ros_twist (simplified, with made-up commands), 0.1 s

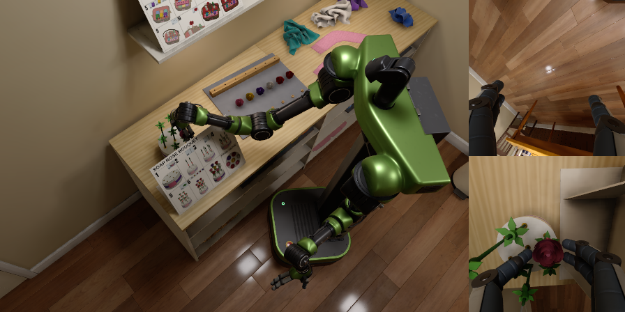R 703 -260 999, -3 3 -100, -64 77 4, 45, tips 0 -31 144, 12 32 146, -12 31 146. L 282 427 804, 33 34 -88, -94 6 -33, 126, tips 0 75 145, 12 -74 147, -12 -74 147. Base. Camera 546 596 2367, -4 -46 -88, -100 8 1

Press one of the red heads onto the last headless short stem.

right_twist: {linear: {x: -0.018, y: -0.016, z: 0.087}, angular: {x: 0.00, y: 0.00, z: 0.00}}
right_gripper: {position: 0.053}
right_thumb: {thumb_x: 0.000, thumb_y: 0.000, thumb_z: 0.000}
right_index: {index_x: 0.000, index_y: 0.000, index_z: 0.000}
right_middle: {middle_x: 0.000, middle_y: 0.000, middle_z: 0.000}
left_twist: {linear: {x: 0.000, y: 0.000, z: 0.000}, angular: {x: 0.00, y: 0.00, z: 0.00}}
left_gripper: {position: 0.126}
left_thumb: {thumb_x: 0.000, thumb_y: 0.000, thumb_z: 0.000}
left_index: {index_x: 0.000, index_y: 0.000, index_z: 0.000}
left_middle: {middle_x: 0.000, middle_y: 0.000, middle_z: 0.000}
cmd_vel: {linear: {x: 0.000, y: 0.000}, angular: {z: 0.00}}
